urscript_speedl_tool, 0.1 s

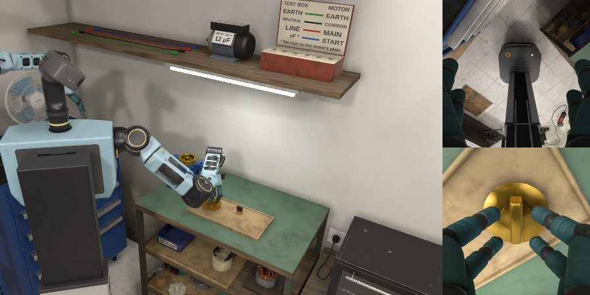R 3 982 1401, 0 100 -1, -35 0 94, 30, tips 19 -23 131, 19 23 131, -19 23 131, -19 -23 131. L -632 622 1480, 0 100 0, 97 0 24, 112, tips 19 66 131, 19 -66 131, -19 -66 131, -19 66 131. Base. Camera 1038, 2 46 89, 100 -4 0

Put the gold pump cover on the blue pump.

speedl(in_tool([0.005, -0.009, 0.040, 0.00, -0.07, 0.03]), a=5) # right
rq_move(186) # right
set_thumb([0.000, 0.000, 0.000]) # right
set_index([0.000, 0.000, 0.000]) # right
set_middle([0.000, 0.000, 0.000]) # right
set_ring([0.000, 0.000, 0.000]) # right
speedl(in_tool([0.000, 0.000, 0.000, 0.00, 0.00, 0.00]), a=5) # left
rq_move(0) # left
set_thumb([0.000, 0.000, 0.000]) # left
set_index([0.000, 0.000, 0.000]) # left
set_middle([0.000, 0.000, 0.000]) # left
set_ring([0.000, 0.000, 0.000]) # left
set_base([0.000, 0.000, 0.00])
